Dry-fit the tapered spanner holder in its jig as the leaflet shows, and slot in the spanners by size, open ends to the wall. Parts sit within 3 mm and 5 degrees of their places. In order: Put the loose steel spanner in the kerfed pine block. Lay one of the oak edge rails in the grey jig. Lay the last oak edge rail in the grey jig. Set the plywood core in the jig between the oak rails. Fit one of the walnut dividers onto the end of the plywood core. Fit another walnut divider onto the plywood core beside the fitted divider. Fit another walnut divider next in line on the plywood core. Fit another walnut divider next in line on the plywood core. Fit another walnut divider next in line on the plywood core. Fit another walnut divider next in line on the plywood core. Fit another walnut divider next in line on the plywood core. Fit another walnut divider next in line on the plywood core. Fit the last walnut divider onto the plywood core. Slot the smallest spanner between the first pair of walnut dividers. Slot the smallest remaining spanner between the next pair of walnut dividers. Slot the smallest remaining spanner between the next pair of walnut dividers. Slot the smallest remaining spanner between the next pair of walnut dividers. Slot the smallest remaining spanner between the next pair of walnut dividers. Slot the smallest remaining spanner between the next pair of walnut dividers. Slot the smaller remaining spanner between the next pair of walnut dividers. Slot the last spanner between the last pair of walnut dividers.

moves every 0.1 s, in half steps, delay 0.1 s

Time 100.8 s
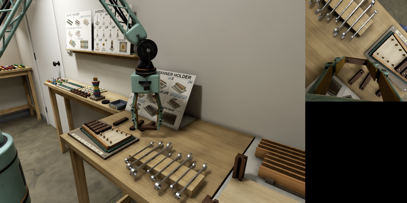C520 R488599449501600500400501507089e415425429

R447492498499462504500
R438496498499462504500
R432498498499464502500
R430500497499462502500
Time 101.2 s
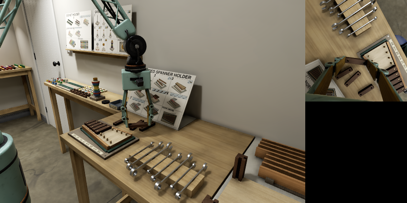C520 R476597448501600500402501481089e406420429

R428500497499462504500
R428500497499462504500
R428500497499464504500
R431500495499464504500
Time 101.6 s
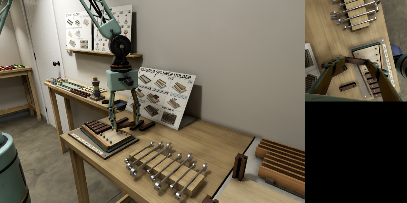C520 R462597448501600499411501455089e398415428

R435500496501462504500
R438500498501462502500
R447502498499466502500
R455504498499470502500
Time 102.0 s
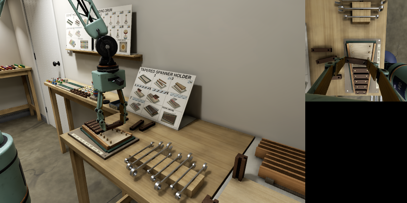C520 R448597447501600500426501433089e390411428

R463510498499482504500
R471516500
hold
R496506501
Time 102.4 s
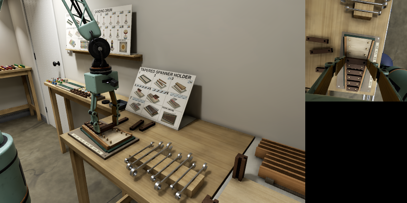C520 R441599447500600499434500425089e388410428

hold
hold
R501502498
R501504498500498500500
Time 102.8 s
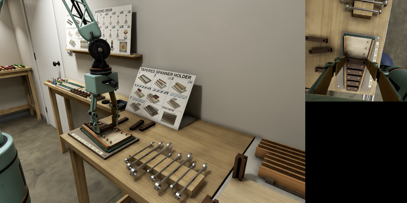C520 R441599447500600499434499425089e389411429

R500508500
R500512500
R500514500
R500514500
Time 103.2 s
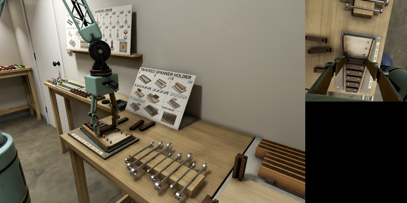C520 R441602447500600499434499425089e390412429

R500514500
R500514500501500498500
hold
hold
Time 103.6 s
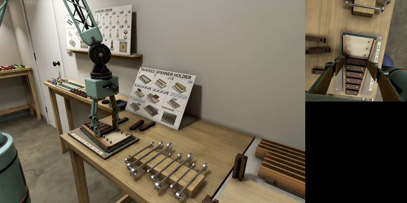C520 R441604447500600499434500425089e393413430

R500502500
hold
R500502500500500500510
hold
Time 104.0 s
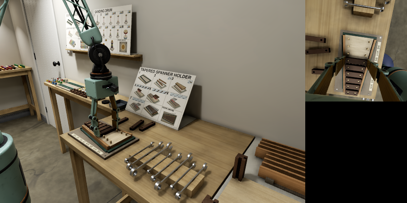C520 R441604447500600499434500425089e393413430

hold
hold
hold
hold
R500472500
